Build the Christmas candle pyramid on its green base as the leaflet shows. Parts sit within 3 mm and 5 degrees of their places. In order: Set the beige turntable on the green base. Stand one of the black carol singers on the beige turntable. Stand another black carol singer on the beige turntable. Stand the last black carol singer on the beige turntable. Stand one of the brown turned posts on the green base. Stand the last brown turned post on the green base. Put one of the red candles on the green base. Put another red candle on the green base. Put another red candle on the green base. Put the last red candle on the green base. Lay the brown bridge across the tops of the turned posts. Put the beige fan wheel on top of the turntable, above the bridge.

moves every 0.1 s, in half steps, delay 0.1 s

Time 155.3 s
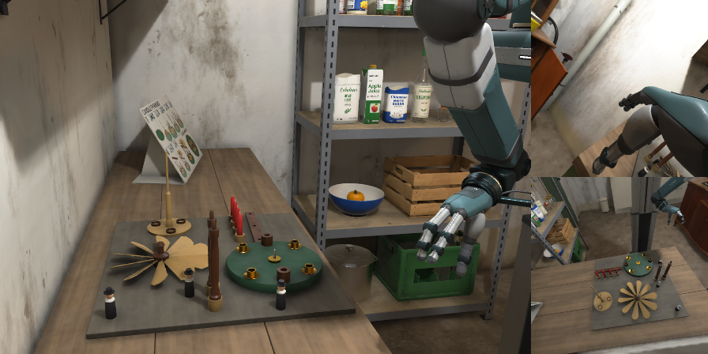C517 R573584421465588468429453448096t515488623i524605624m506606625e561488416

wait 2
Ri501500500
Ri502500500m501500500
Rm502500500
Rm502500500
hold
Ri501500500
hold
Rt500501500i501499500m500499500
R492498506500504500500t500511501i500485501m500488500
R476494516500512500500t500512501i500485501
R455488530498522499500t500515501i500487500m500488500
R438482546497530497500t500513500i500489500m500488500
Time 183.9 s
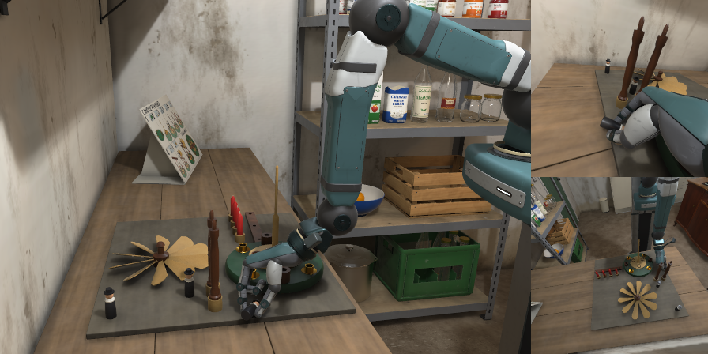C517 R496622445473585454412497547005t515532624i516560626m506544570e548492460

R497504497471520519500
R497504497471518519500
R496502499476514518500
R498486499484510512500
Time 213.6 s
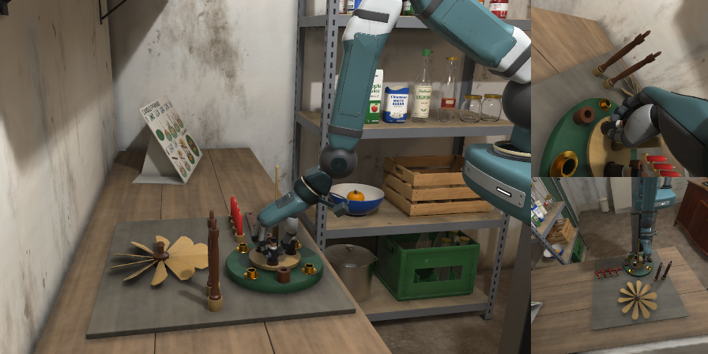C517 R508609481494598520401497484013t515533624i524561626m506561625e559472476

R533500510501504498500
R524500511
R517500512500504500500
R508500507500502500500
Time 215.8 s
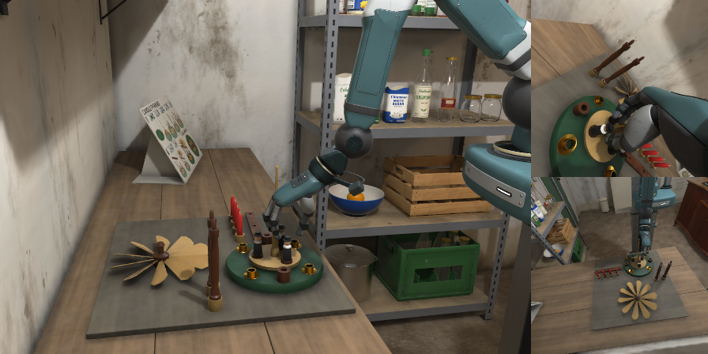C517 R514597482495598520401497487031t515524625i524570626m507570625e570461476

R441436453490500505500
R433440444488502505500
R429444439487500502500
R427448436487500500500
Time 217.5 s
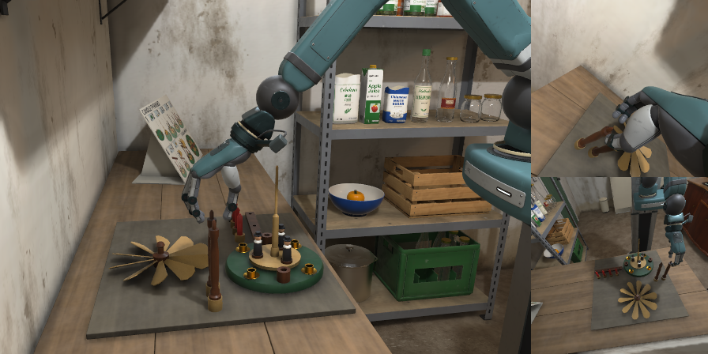C517 R478577451500600500400500490032t515524624i524570626m507571625e569462463

R500526500i500498500m499500500
R500534500t501503500i499497500m500499500
R500530500m500497500
R502524501t501503499i500498499m500499499
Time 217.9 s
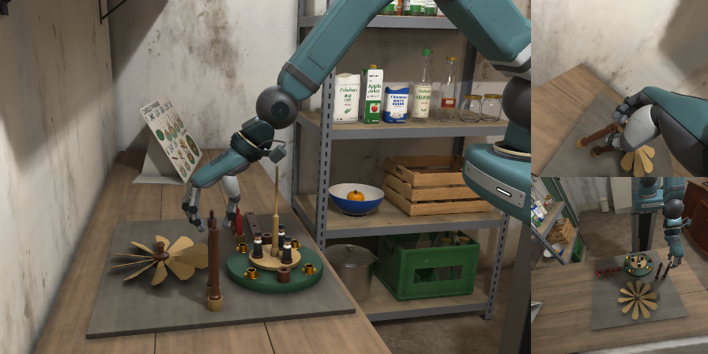C517 R478582450500600500400500490029t515525624i524568626m506570625e566464463

R502516501t500501500i500500499m500498500
R500508500t500499500
Ri500501500
Rt500499500
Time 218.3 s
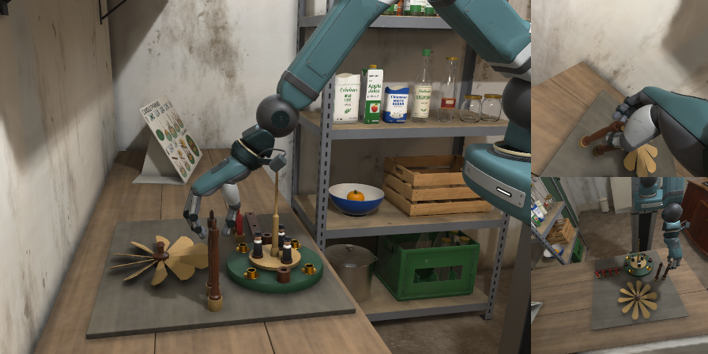C517 R478585450500600500400500490026t515526624i524567625m506568625e565466463

Rt500504500i500497500m500495500
hold
Rt500505500i500496500m500495500
Rt500504500i500497500m500495500
Rt500504500i500497500m500495500
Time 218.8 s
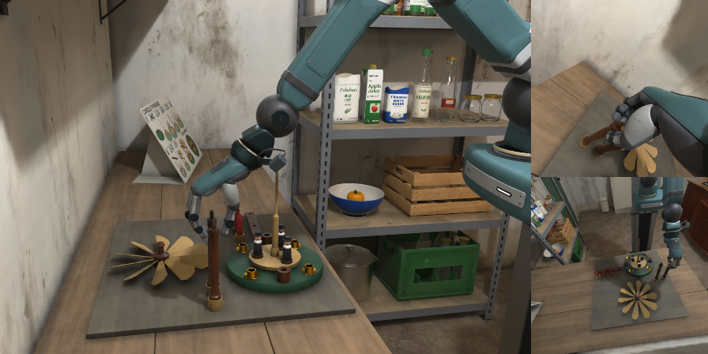C517 R478585450500600500400500490019t515530624i524565625m506563625e565466463

Rt500504500i500496500m500495500
Rt500504500m500495500
Rt499499500i500496500m500500499
Ri500496501m500501500
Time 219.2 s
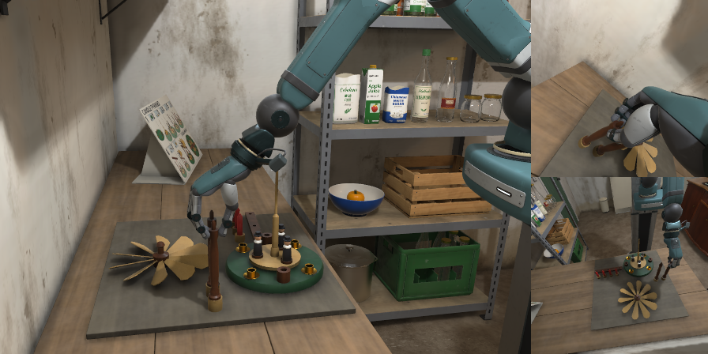C517 R478585450500600500400500490012t516533625i524561625m506559626e565466463

Rt500502499i500501500m500498499
Rt501506499i500501500
Ri500501499m500497499
hold
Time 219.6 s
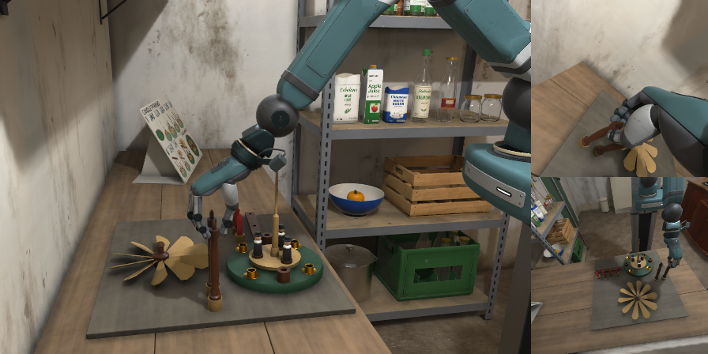C517 R478585450500600500400500490012t515532624i524560626m506558625e565466463

Rt500503499
hold
R500498500
R500482500
R501462502
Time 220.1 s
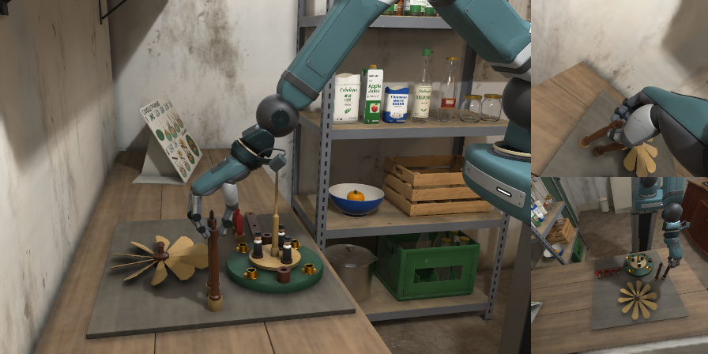C517 R478585450500600500400500490011t516533624i524561625m506559625e565466463

R508444509500502500500
R519434520498506501500
R534430540497512503500
R547432560497516503500
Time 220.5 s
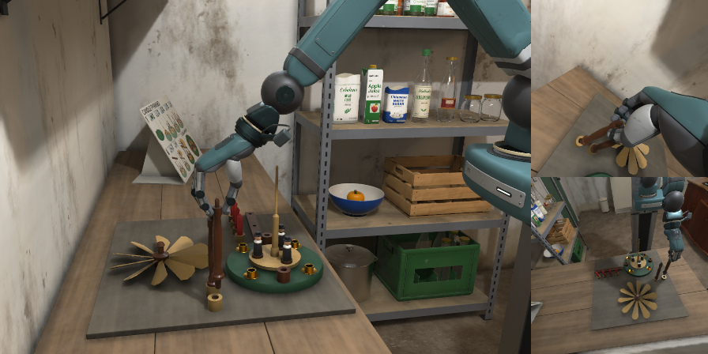C517 R481573453499600499400499493011t516533624i524561625m506559625e571460464

R552440576497518503500
R554448585499520502500
R551458595499520502500
R547468600500522500500
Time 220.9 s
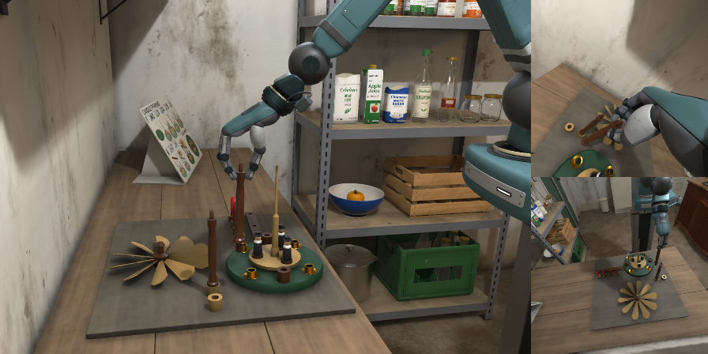C517 R491561468496600497400496506011t516533624i524561625m506559625e585450469

R544482605502522499500
R538494610502522499500
R531508612503520497500
R527520611504520495500
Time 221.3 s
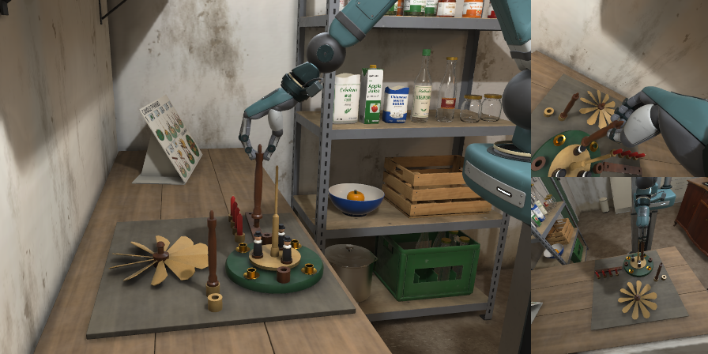C517 R500558489495600499402496522011t516533624i524561625m506559625e594446474

R519538602504518495500
R515548590504514495500
R509552567501510496500
R504546543501508498500
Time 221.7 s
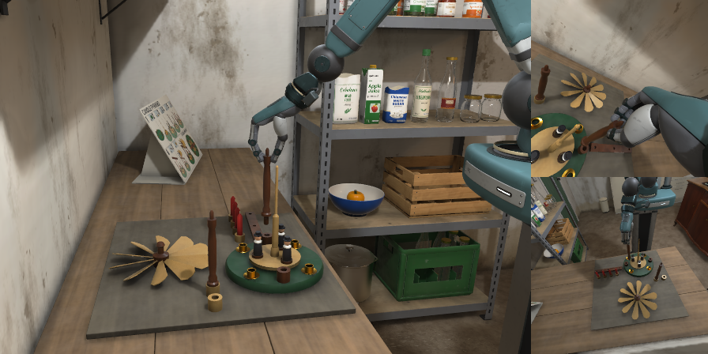C517 R503565508499600501405499533011t516533624i524561625m506559625e590449481

R502534521498506499500
R501520511
R501510504
hold
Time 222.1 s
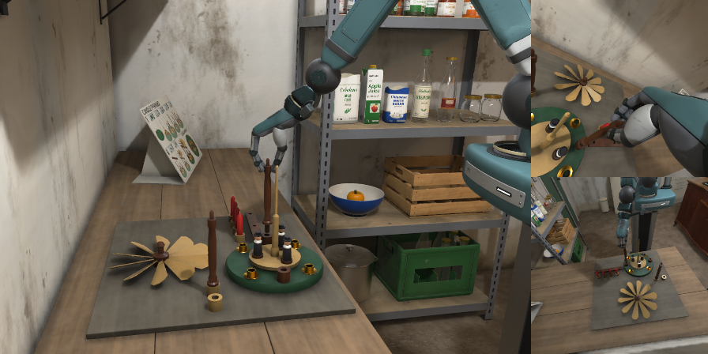C517 R503572512500600500407500536011t516533624i524561625m506559625e585452484

R502500501500500500500
hold
hold
hold
